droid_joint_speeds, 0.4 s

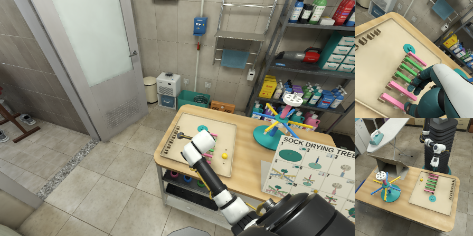R joints 1 17 103 -12 -81 53, 422 -394 132, 0 0 -100, 65 -76 0, 20, tips 15 29 125, 24 64 126, 6 65 125, -10 40 66, -21 39 59. Torso joints 440. Base. Head -30 42. Camera 63 -46 790, 64 -37 -67, -50 -87 0

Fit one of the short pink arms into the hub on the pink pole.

[-0.02, -0.08, -0.36, -0.11, 0.36, 0.10, 0.79, 0.000, 0.000, 0.000, 0.000, 0.000, 0.000, 0.000, 0.000, 0.000, 0.000, 0.000, 0.000, 0.000, 0.000, 0.000, 0.000, 0.000, 0.000, 0.000, 0.00, 0.00]
